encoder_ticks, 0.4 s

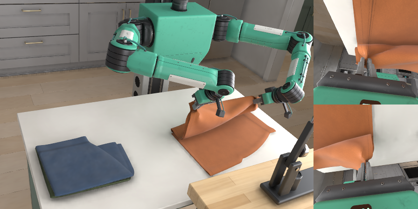R joints 101 31 -102 93 -51 101 -120, 499 -128 173, -57 -2 -82, 4 -100 0, 4. L joints 95 44 -108 95 131 -106 53, 465 246 113, -75 -3 -66, 4 -100 1, 10. Torso joints 563. Base. Camera 1428 -873 885, -73 44 -53, 45 89 12
3202,2396,884,3112,1468,3195,681,4,3129,2547,824,3126,3537,838,2647,10,563,0,0,2048

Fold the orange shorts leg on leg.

3196,2391,883,3102,1461,3194,675,5,3126,2546,824,3121,3533,838,2643,5,563,0,0,2048
